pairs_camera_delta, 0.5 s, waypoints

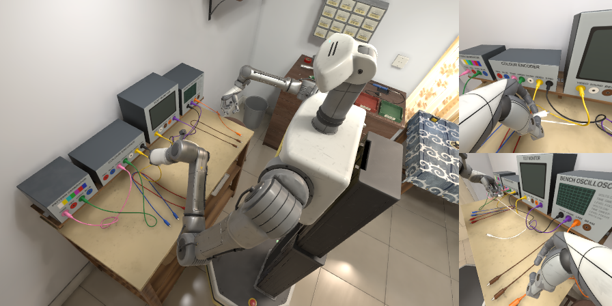R 7 -221 1332, 11 94 34, -99 11 1, 7, tips 17 34 122, 18 67 124, 7 47 80, -11 43 71. L -296 21 1060, -10 19 98, 99 -4 11, 0, tips 18 -41 122, 20 -62 123, 7 -48 68, -11 -46 60. Base. Camera 1744, 13 -64 -76

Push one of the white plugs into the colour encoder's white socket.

R: position x=+41 y=+54 z=+42 rotation rx=-5.5 ry=-32.2 rz=-29.6 grip=+1 thumb thumb_x=+0 thumb_y=-1 thumb_z=+0 index index_x=-1 index_y=+0 index_z=+0 middle middle_x=+0 middle_y=-1 middle_z=-1 ring ring_x=+0 ring_y=+0 ring_z=+0 | L: position x=-76 y=+9 z=-18 rotation rx=+5.8 ry=-35.1 rz=-41.3 thumb thumb_x=+1 thumb_y=-10 thumb_z=-4 index index_x=+1 index_y=+11 index_z=-5 middle middle_x=+0 middle_y=+0 middle_z=+0 ring ring_x=+0 ring_y=+1 ring_z=+0 | base forward=+1 left=+0 turn_left=+0.0
